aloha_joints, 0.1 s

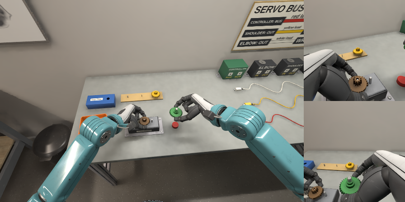R joints 8 37 -21 130 31 -55 66, 444 -125 886, 12 70 -71, 99 -16 0, 26, tips 15 20 124, 14 76 125, 6 45 63. L joints 16 13 -34 111 16 -59 52, 458 -1 816, 0 -62 -79, -100 -1 0, 22, tips 15 -21 124, 15 -73 125, 6 -44 73. Torso joints 286. Base. Camera 152 -7 1334, 62 -5 -79, -9 -100 0
[0.277, 0.222, -0.586, 1.936, 0.282, -1.026, 0.906, 0.23, 0.015, -0.021, 0.124, 0.015, -0.073, 0.125, 0.006, -0.044, 0.073, 0.143, 0.641, -0.359, 2.264, 0.534, -0.961, 1.149, 0.27, 0.015, 0.020, 0.124, 0.014, 0.076, 0.125, 0.006, 0.045, 0.063, 0.286, 0.000, 0.000, 0.000]

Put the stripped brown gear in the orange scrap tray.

[0.277, 0.223, -0.585, 1.938, 0.283, -1.027, 0.906, 0.07, 0.016, -0.036, 0.121, 0.017, -0.058, 0.122, 0.006, -0.044, 0.070, 0.143, 0.641, -0.360, 2.265, 0.533, -0.961, 1.150, 0.11, 0.016, 0.039, 0.120, 0.017, 0.057, 0.122, 0.006, 0.045, 0.063, 0.286, 0.000, 0.000, 0.000]
